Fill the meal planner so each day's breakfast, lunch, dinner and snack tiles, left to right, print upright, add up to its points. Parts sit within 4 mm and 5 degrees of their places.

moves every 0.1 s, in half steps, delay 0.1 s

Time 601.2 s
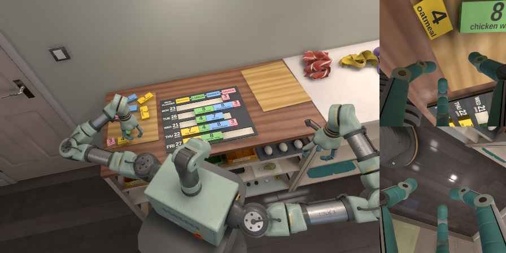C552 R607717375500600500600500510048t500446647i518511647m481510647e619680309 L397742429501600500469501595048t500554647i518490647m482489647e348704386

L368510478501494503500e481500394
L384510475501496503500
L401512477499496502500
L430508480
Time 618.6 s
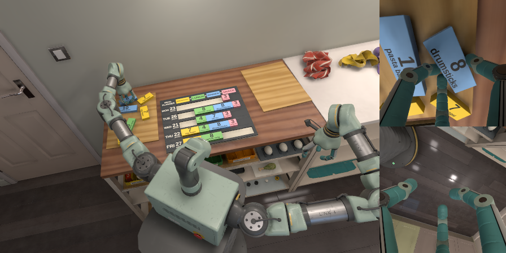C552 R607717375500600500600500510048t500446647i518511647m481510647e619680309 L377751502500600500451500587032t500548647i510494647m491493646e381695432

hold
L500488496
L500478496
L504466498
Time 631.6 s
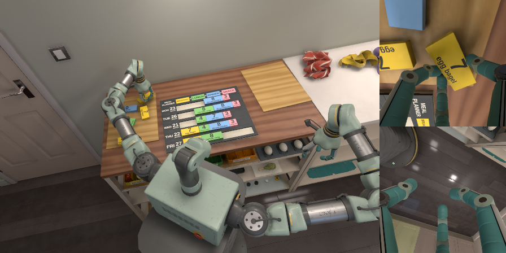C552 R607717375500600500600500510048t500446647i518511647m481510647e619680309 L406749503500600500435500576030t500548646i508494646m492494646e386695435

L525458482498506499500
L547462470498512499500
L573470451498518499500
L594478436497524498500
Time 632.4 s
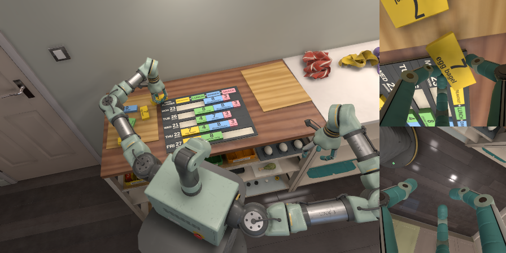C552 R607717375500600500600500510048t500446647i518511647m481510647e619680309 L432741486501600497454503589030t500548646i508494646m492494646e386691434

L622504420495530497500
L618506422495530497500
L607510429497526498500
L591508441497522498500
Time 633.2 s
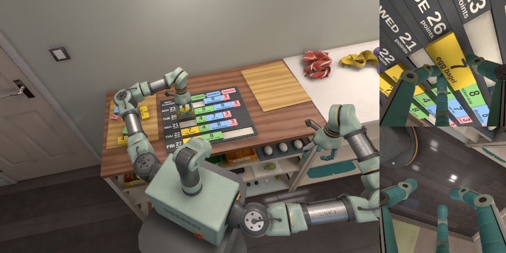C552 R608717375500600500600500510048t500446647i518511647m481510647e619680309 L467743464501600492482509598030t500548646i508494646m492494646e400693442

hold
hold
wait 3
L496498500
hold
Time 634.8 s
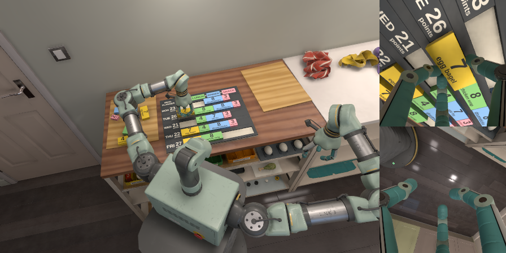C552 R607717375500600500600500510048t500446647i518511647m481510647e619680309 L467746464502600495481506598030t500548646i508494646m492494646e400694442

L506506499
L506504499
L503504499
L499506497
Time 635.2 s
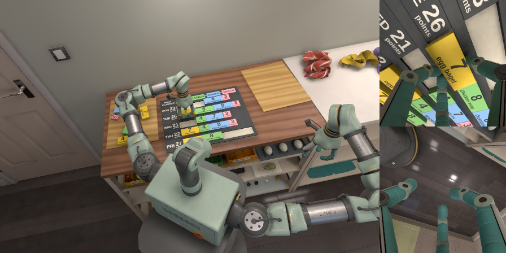C552 R607717375500600500600500510048t500446647i518511647m481510647e619680309 L468748464502600495481505598030t500548646i508494646m492494646e401695443

L498508499
L497506501
L498502503
L497500501504500500500
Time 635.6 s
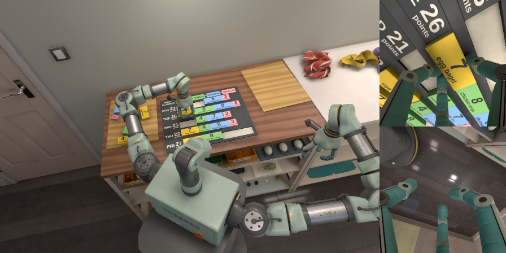C552 R607717375500600500600500510048t500446647i518511647m481510647e619680309 L468750464502600495481505598030t500548646i508494646m492494646e401696443

L498502496509500501500
L498502496509500501500
L498502496506500501500
L498500496504500500500
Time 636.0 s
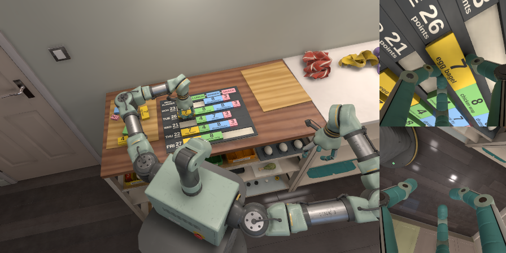C552 R607717375500600500600500510048t500446647i518511647m481510647e619680309 L468750464501600499481501598030t500548646i508494646m492493646e400696443

hold
hold
hold
Lt500510500i507496500m493496500
Lt500515499m493496499
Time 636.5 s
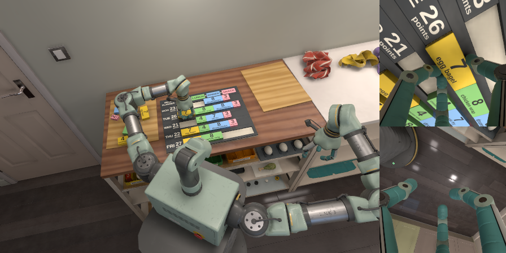C552 R607717375500600500600500510048t500446647i518511647m481510647e619680309 L468751464501600501481499598030t500548646i508494646m492493646e400697442

Lt500519498i507496499m493496499
Lt500506499i508496499m492495500
Lt500495501i506498501m495498501
Lt500490502i504499502m497500502
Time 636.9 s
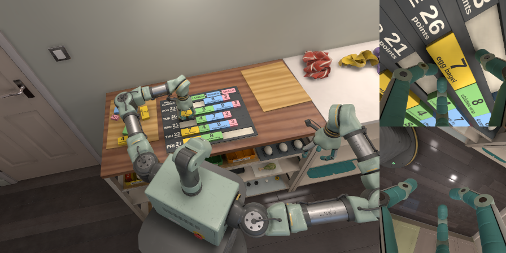C552 R607717375500600500600500510048t500446647i518511647m481510647e619680309 L468751464501600501481499598052t500565645i515490645m485489645e400697442

Li501501502
hold
hold
Lt500499500
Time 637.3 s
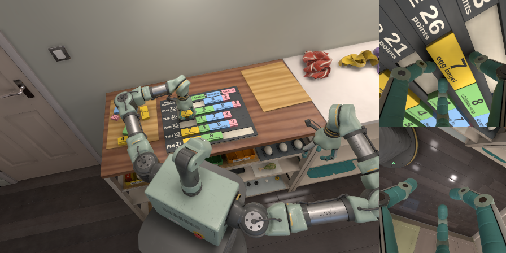C552 R607717375500600500600500510048t500446647i518511647m481510647e619680309 L468751464501600501481499598049t500554647i518489647m481489647e400697442

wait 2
L499490497
L499482497
L495472497500498500500
L488468497500494500500
L468468495500486500500
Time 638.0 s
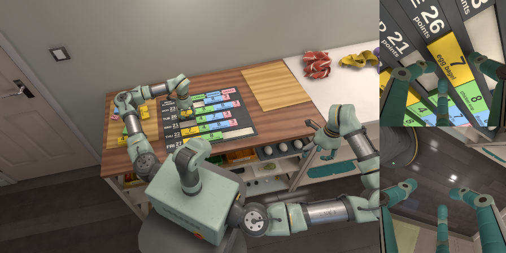C552 R607717375500600500600500510048t500446647i518511647m481510647e619680309 L468748464501600501481499598049t500554647i518489647m481489647e400695442

L447470491500476500500
L417476486500464500500
L395480484500454500500
L379488482499448502500
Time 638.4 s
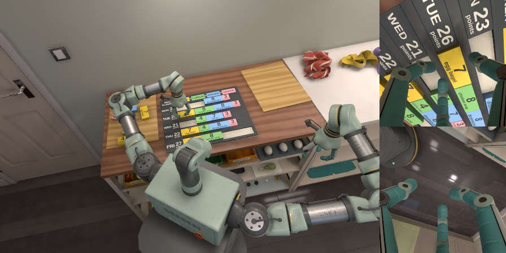C552 R608717375500600500600500510048t500446647i518511647m481510647e619680309 L461743463501600501471499596049t500554647i518490647m481489647e392693439

L373494481499444502500
L372496480499444502500
L372498480498442499500
L372500480498442499500
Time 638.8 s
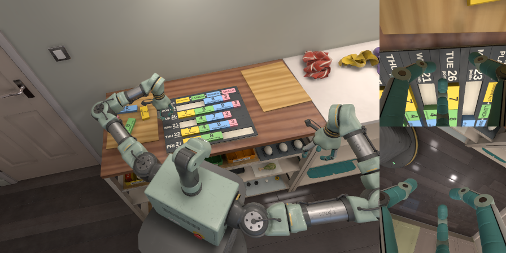C552 R607717375500600500600500510048t500446647i518511647m481510647e619680309 L435742460500600501436499577049t500554647i518490647m481489647e374696426

L372504480499442502500
L373506481499444502500
L375510482499446502500
L388512483499450502500
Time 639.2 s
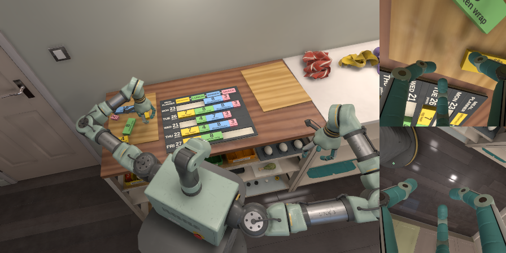C552 R607717375500600500600500510048t500446647i518511647m481510647e619680309 L411742456500600500412500548049t500554647i518490647m481489647e360700410

L404512484499458502500
L432508489500470500500
L458506493500480500500
L482502496
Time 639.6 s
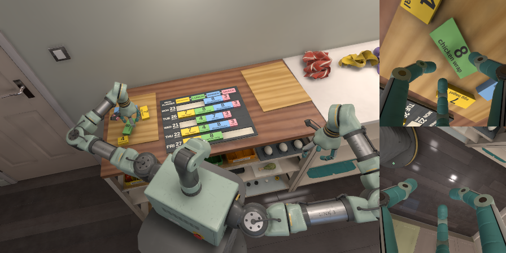C552 R607717375500600500600500510048t500446647i518511647m481510647e619680309 L392745454500600500402501521049t500554647i518490647m481489647e352702397

hold
L499498497
hold
hold
hold
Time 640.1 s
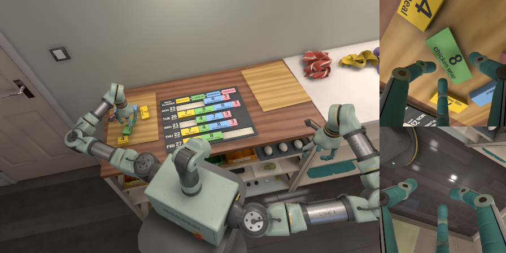C552 R607717375500600500600500510048t500446647i518511647m481510647e619680309 L390746453500600500401500517049t500554647i518490647m481489647e352702396

hold
L504496498
hold
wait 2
L499506497
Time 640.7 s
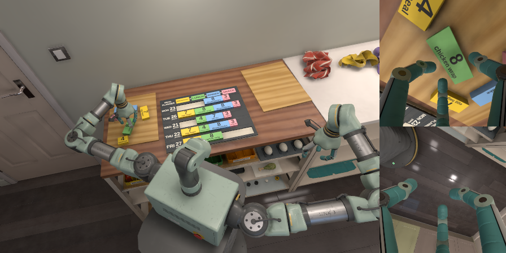C552 R607717375500600500600500510048t500446647i518511647m481510647e619680309 L390746453500600500401500517049t500554647i518490647m481489647e352702396

L499514497
Re501502503 L499522497e500510500
L499522497
L498518499502500501500
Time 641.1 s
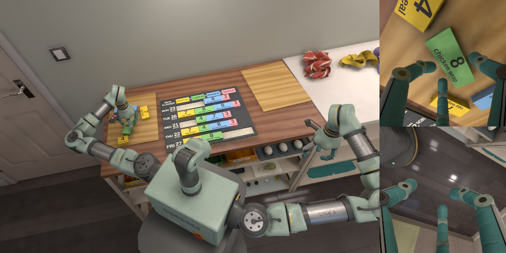C552 R607717375500600500600500510048t500446647i518511647m481510647e619681309 L390749453500600499401500517049t500554647i518490647m481489647e352703396

L499512497
hold
hold
hold
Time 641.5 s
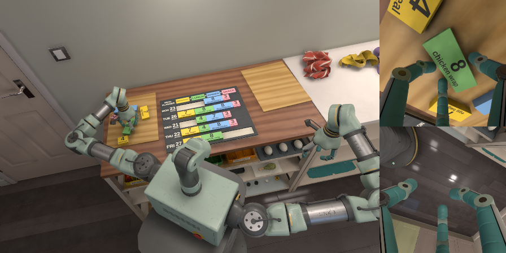C552 R607717375500600500600500510048t500446647i518511647m481510647e619681309 L390751453500600500402500517049t500554647i518490647m481489647e351704395

Lt500493500i492504500m508505500
hold
Lt500494500i493504500
Lt500496500m505503499
Lt500494500i496504499m507504498
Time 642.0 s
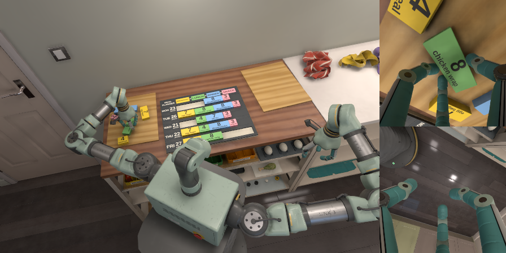C552 R607717375500600500600500510048t500446647i518511647m481510647e619681309 L390751453500600500401500517036t500550647i512493647m487492648e351704395

Lt500492499i495505498m508506497
Lt500490499i494506498m509507496
Lt500488498i493506497m508509495
Lt500487498i494506496m506510494
Lt500485497i494506495m503510495
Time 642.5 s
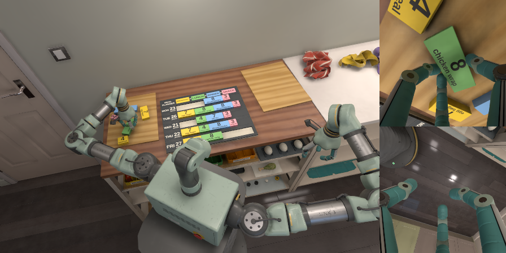C552 R607717375500600500600500510048t500446647i518511647m481510647e619681309 L390751453500600500401500517032t500549647i510494648m491493647e351704395

hold
hold
L499488497
L501478498
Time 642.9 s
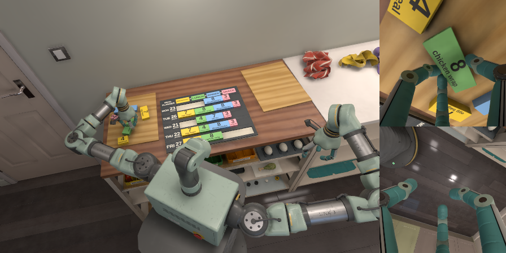C552 R607717375500600500600500510048t500446647i518511647m481510647e619681309 L390751453500600500401500517031t500548646i508493646m490493647e351704395

L503468499
L509462501500504500500
L526460507500510500500
L548464513500520500500
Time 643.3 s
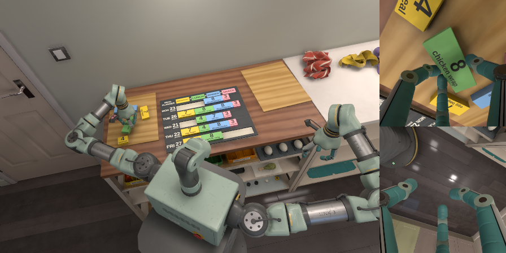C552 R607717375500600500600500510048t500446647i518511647m481510647e619681309 L390747453500600500402500518031t500548646i508493646m490493647e352703396

L577472524499530497500
L601478531499540497500
L618484537499546497500
L626490540499548497500
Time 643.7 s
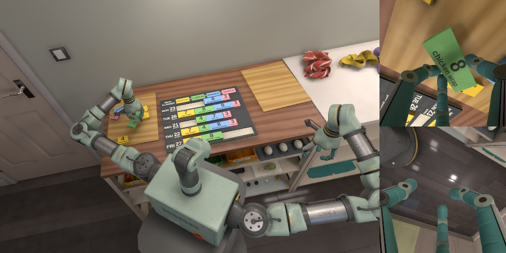C552 R607717375500600500600500510048t500446647i518511647m481510647e619681309 L403741458501600500406501535031t500548646i508493646m490493647e357700407

L629494539498550496500
L629496539498550496500
L630496540498550496500e594476584
L629496542498550496500e602476579
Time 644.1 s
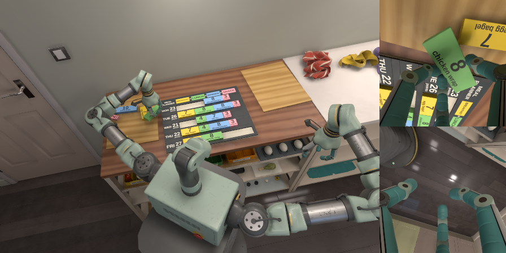C552 R607717375500600500600500510048t500446647i518511647m481510647e619681309 L424741465502600498420503560031t500548646i508493646m490493647e372697424

L627498541499550497500e609482574
L627500541499550497500
L627506541499550497500
L626506540498550496500
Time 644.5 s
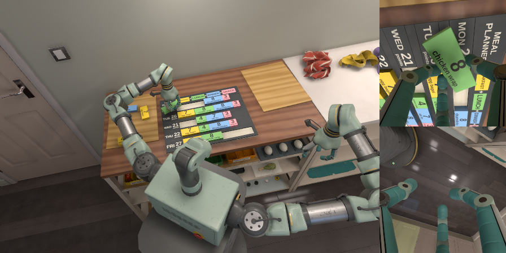C552 R607717375500600500600500510048t500446647i518511647m481510647e619681309 L452741474503600495447506585031t500548646i508493646m490493647e392693438

L613508534498544499500
L595508528498538499500
L566506519500526500500
L539504512501516498500
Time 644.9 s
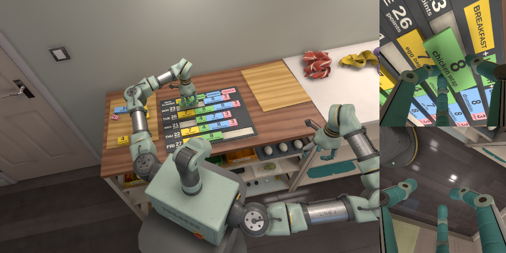C552 R608717375500600500600500510048t500446647i518511647m481510647e619681309 L474743481501600492475508596031t500548646i508493646m490493647e414691447

L517500506501508498500
hold
hold
hold
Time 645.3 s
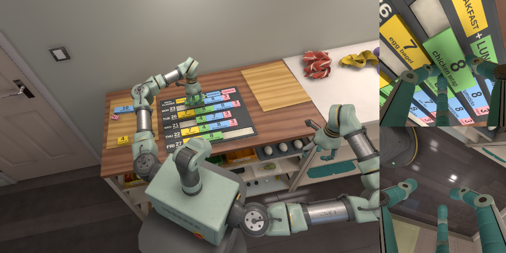C552 R607717375500600500600500510048t500446647i518511647m481510647e619681309 L480744483501600492483508598031t500548646i508493646m490493647e420691448

hold
hold
L497498498
hold
L497498498
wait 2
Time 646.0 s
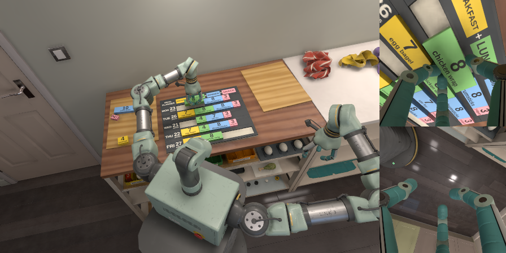C552 R608717375500600500600500510048t500446647i518511647m481510647e619681309 L479744483501600492482508598031t500548646i508493646m490493647e420691448

L499506497504498498500
L502514497507496497500
L502520497507496497500
L501520498
L498518499
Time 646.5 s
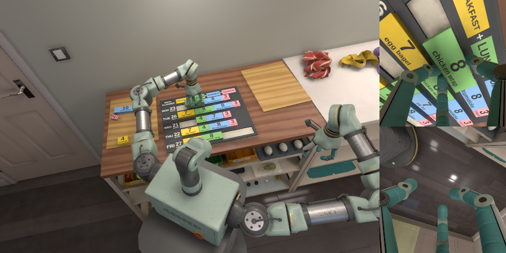C552 R608717375500600500600500510048t500446647i518511647m481510647e619681309 L480746483503600494481506598031t500548646i508493646m490493647e418693448

L498514499
L498508499
L497502501
L497500501504500500500
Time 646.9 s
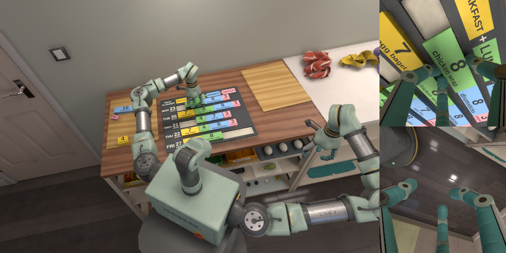C552 R608717375500600500600500510048t500446647i518511647m481510647e619681309 L480750483503600495480505598031t500548646i508493646m490493647e418695448

L499502497509500501500
L500502496511500502500
L500502496
L499500497503500502500
